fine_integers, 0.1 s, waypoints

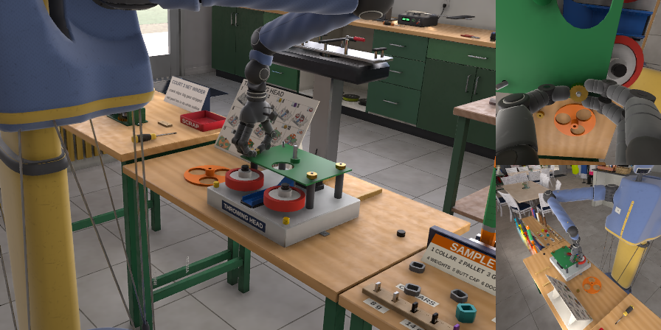R 523 -139 916, 0 0 -100, -99 -11 -1, 19, tips 0 -24 159, 15 18 160, -15 17 160. Base. Camera -515 -1518 1548, 55 75 -36, 81 -58 3
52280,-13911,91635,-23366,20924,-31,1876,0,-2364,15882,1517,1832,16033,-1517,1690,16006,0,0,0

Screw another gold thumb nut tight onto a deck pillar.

52340,-13918,91640,-13232,28466,1,53,0,-332,14800,1517,161,15163,-1517,231,15294,-51,-11,0
